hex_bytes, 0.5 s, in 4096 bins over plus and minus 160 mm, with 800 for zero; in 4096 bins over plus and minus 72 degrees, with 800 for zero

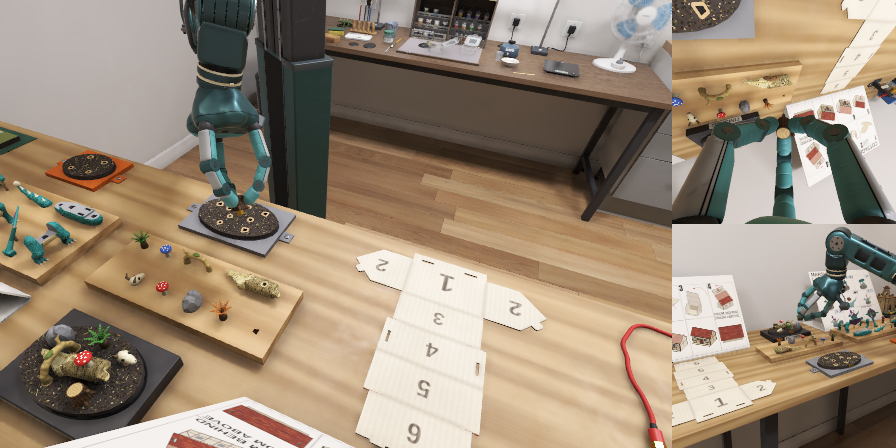R -125 318 414, 21 76 -62, 58 -61 -54, 14, tips 0 -16 152, 12 7 152, -13 7 152. Base. Camera 477, 3 66 75, 100 -5 0

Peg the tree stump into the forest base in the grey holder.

A1140690DA58A41487FF78008008008008008007F47FF7FF800800800
